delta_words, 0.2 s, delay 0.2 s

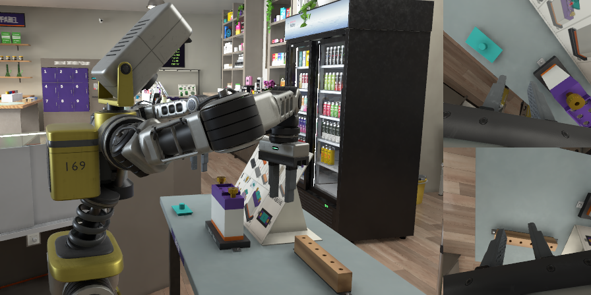R 136 257 937, -1 100 0, -60 0 80, 37. L -72 297 1415, 1 100 0, 74 -1 -67, 37. Base. Camera 479, 0 16 99, 100 -1 0

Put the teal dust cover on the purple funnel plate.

R right 0 tipaway 0 L left 56 down 40 away 70 tipaway 0 B500500500
